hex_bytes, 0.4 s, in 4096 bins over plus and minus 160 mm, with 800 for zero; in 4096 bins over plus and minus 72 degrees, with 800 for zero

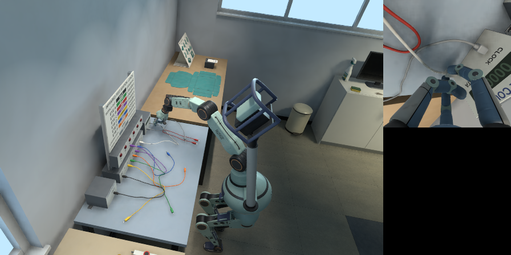R -157 1196 1559, -41 91 10, -88 -42 20, 19, tips 0 27 108, 12 3 144, -13 4 145. Base. Camera 1236, 6 61 79, 100 -10 0

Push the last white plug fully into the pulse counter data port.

80385882F800800800F90800800800800800800800800800800800800
